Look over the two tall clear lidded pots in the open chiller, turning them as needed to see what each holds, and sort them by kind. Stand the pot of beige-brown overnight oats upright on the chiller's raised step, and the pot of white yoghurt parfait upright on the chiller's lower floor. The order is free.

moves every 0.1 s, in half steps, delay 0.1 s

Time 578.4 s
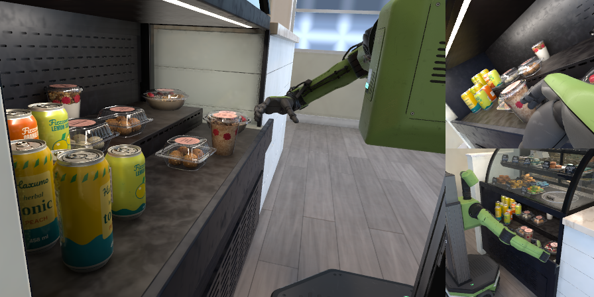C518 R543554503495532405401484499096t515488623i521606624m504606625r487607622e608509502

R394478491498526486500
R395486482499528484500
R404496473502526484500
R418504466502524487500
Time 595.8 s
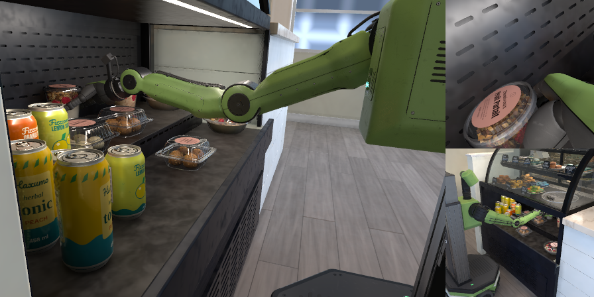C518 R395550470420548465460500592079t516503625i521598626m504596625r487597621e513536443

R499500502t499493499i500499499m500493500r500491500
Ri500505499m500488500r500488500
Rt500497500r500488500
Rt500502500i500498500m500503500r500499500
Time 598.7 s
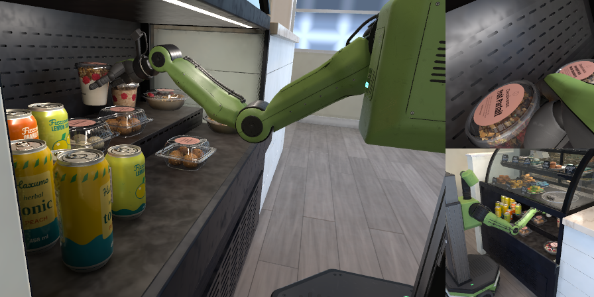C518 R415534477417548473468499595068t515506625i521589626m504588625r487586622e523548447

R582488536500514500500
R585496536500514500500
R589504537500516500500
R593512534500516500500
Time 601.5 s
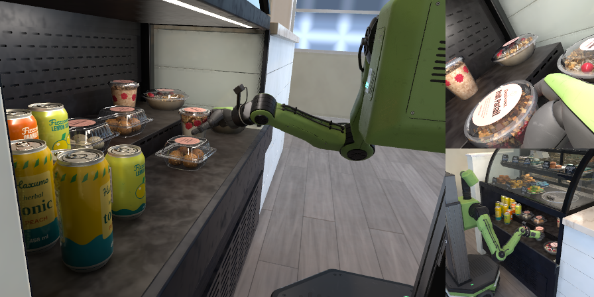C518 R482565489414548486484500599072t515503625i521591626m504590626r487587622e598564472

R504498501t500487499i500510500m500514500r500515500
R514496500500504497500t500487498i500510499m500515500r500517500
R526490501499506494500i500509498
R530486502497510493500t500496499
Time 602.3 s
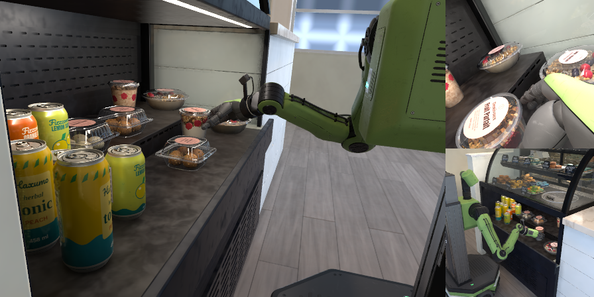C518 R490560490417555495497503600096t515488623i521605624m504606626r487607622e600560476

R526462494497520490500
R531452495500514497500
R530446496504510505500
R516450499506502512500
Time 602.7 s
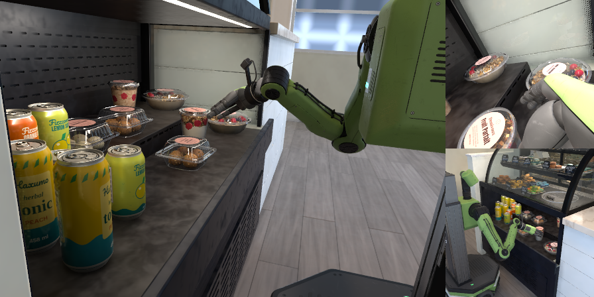C518 R496551489419559505510505599096t515488623i521606624m504606626r487607622e594561477

R500460503508494516500
R492472504507492515500
R490482503505492511500
R494492501
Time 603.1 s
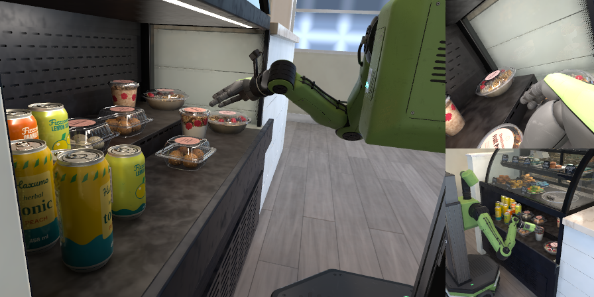C518 R496543490414550505506501600096t515488623i521606624m504606626r487607622e598553484

hold
hold
hold
hold
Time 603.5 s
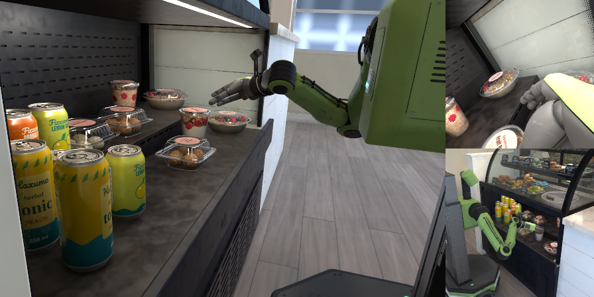C518 R495542490413549504505500600096t515488623i521606624m504606626r487607622e599551485

hold
hold
hold
hold
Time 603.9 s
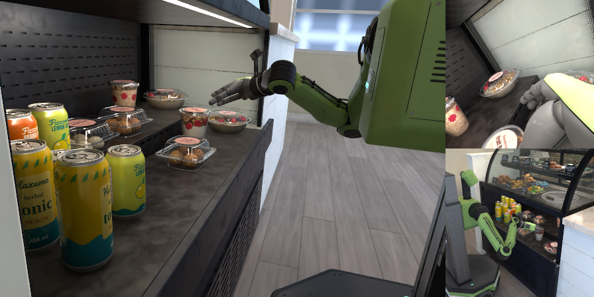C518 R495542490413549504505500600096t515488623i521606624m504606626r487607622e599551485

done
